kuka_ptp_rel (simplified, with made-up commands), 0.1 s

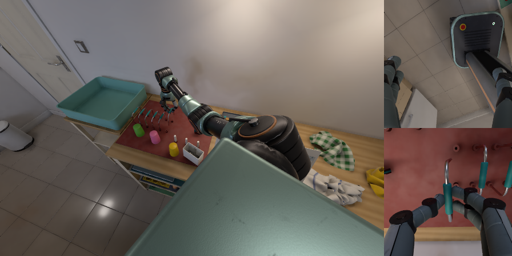R joints 45 24 57 16 -104 -36, 599 -448 1020, -1 -1 -100, 92 40 -2, 7, tips 0 -12 145, 12 12 147, -12 12 146. L joints -50 14 133 11 -85 90, 146 259 867, -5 -4 -100, -15 -99 4, 126, tips 0 75 145, 12 -74 147, -12 -74 147. Torso joints 846. Base. Head -50 51. Camera 101 -58 1602, 40 -49 -78, -77 -64 0

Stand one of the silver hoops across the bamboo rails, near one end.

R: PTP_REL {A1 0.36, A2 2.13, A3 -1.66, A4 1.16, A5 0.83, A6 -2.73}
R: GRIP(0.0)
L: PTP_REL {A1 0.00, A2 0.10, A3 -0.02, A4 0.08, A5 0.03, A6 0.06}
